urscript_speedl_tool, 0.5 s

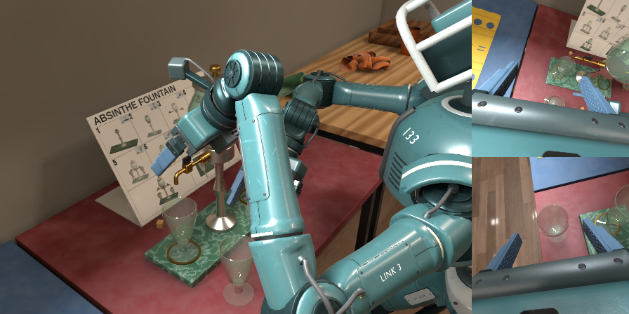R 30 519 674, -44 70 -56, -79 -1 61, 102. L -91 350 611, -53 75 39, 58 -2 82, 102. Base. Camera 709, -1 51 86, 100 1 0

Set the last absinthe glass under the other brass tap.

speedl(in_tool([-0.014, 0.001, 0.020, 0.03, -0.02, 0.02]), a=5) # right
rq_move(19) # right
speedl(in_tool([0.000, 0.000, 0.000, 0.00, 0.00, 0.00]), a=5) # left
rq_move(20) # left
set_base([0.000, 0.000, 0.000])
